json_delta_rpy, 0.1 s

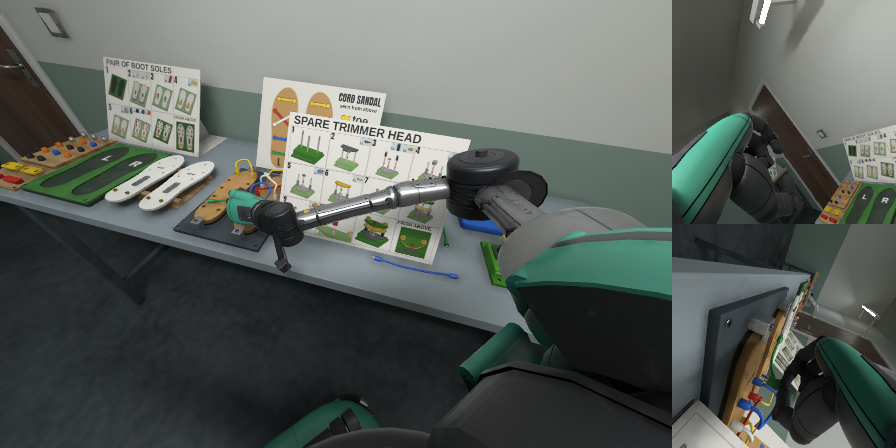R 611 -106 78, 84 -40 -38, 41 91 -4, 0, tips 17 38 107, 19 52 109, 6 45 62, -10 43 56, -22 42 51. L 476 232 586, 76 0 -66, -66 0 -76, 15, tips 17 -25 107, 17 -68 108, 7 -43 75, -10 -40 66, -21 -39 60. Base. Head -30 38. Camera 125 -44 456, 60 -40 -70, -50 -86 6

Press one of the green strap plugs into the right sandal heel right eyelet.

{"right": {"position": {"x": 0.8, "y": -0.5, "z": -1.5}, "rotation": {"roll": -0.2, "pitch": 0.1, "yaw": 0.3}}}
